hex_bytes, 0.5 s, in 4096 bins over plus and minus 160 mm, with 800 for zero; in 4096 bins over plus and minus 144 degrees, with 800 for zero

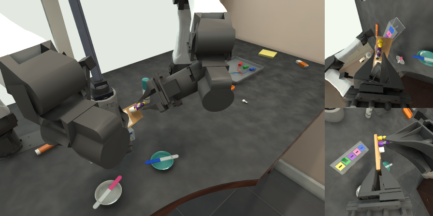R -89 303 358, 38 71 60, 87 -49 4, 8. L -45 308 418, -87 49 -3, 43 73 -53, 21. Camera 447, 0 61 79, 100 0 0

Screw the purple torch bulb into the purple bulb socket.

800800800800800800FFF7F47E78008057FC4A2B92
